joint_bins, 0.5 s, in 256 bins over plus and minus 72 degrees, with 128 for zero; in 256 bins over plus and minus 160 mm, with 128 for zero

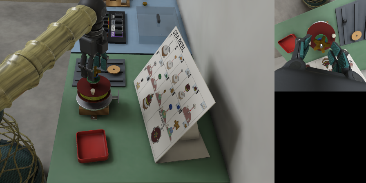R joints 122 23 86 104 -60 -91 -82, 599 77 179, 0 0 -100, 30 95 0, 64. Torso joints 417. Camera 926 -758 881, -15 73 -67, 97 25 6

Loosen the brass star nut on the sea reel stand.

143 126 110 129 140 140 226 145 127
